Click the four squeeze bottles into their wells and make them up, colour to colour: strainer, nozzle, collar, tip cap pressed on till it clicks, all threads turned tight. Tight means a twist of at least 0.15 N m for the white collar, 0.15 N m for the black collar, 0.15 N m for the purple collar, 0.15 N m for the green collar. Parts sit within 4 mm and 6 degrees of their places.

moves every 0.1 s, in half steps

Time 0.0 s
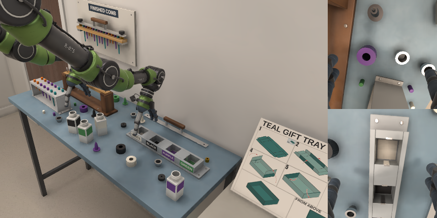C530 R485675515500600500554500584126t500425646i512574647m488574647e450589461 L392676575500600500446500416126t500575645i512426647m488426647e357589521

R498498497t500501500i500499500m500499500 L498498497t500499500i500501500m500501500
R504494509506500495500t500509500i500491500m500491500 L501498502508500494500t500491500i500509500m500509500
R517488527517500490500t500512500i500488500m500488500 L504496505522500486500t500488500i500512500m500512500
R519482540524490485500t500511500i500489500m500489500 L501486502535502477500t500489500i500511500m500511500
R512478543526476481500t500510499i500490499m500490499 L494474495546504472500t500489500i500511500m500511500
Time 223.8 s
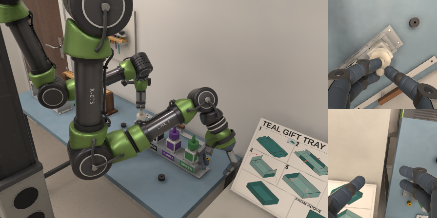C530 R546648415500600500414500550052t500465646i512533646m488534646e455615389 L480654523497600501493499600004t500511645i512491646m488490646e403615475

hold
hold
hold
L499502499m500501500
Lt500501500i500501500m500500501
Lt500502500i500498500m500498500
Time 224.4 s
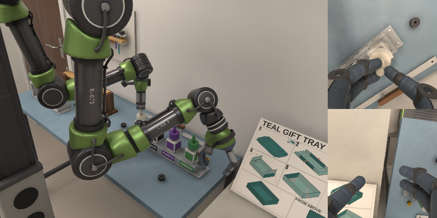C530 R546649415500600500414500550052t500465646i512533646m488534646e455615389 L480655523498600501493499600004t500511645i512491646m488490646e403615475

L497502500t500503500i500497500m500497500
Lt500504500i500495500m500495500
L497502500500502500500t500508500i500490500m500491500
L497504497500520497500t500516500i500483500m500484500
L499508496500540497500t500523500i500476500m500477500
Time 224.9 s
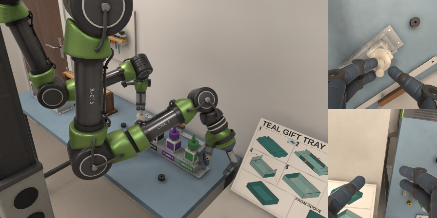C530 R546649415500600500414500550052t500465646i512533646m488534646e455615389 L480655523498600501495499600021t500520645i512482646m488481646e402615475

L497510497500552497500t500523500i500476500m500477500
L497512497500556497500t500516500i500483500
L497512497499560499500
L497518497499564499500
L497536497499558499500
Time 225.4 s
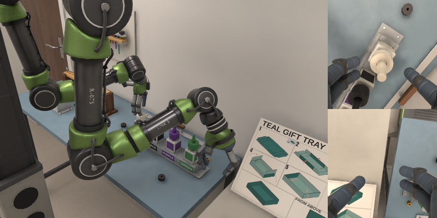C530 R546648415500600500414500550052t500465646i512533646m488534646e455615389 L480658522499600500532500595066t500542645i512459646m488459646e396616473

L499556499500548497500
L499580499500530497500
L499590499
L497582500
L496564499
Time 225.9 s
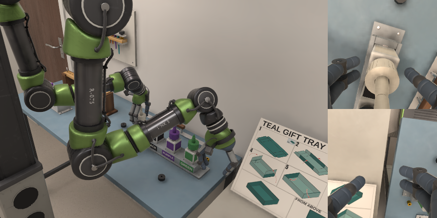C530 R546648415500600500414500550052t500465646i512533646m488534646e455615389 L480672522500600500552500585067t500543645i512459646m488458646e392616472

L496542499
L494528497
L497518497
L494518497
L493522496
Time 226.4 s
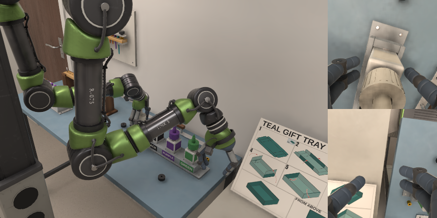C530 R546648415500600500414500550052t500465646i512533646m488534646e455615389 L480677522501600501552499585067t500543645i512459646m488458646e392616472

L493526496
L491530494499500501500
L490532496
L490534496
L490532496
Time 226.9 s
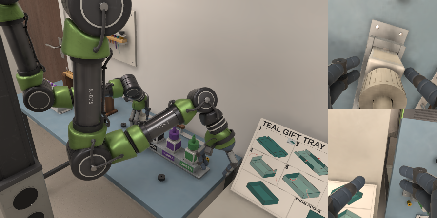C530 R546648415500600500414500550052t500465646i512533646m488534646e455615389 L480678522502600501552499585067t500543645i512459646m488458646e392616472

L491520497
L493508499
L496492499
L497478500
L497466500
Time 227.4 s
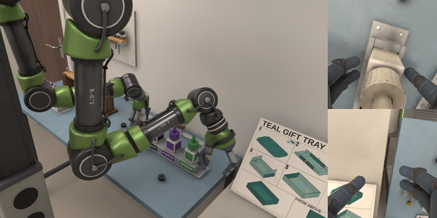C530 R546649415500600500414500550052t500465646i512533646m488534646e455616389 L480677522500600500552500585067t500543645i512459646m488458646e392616472

L497458500
L499464499
hold
hold
hold
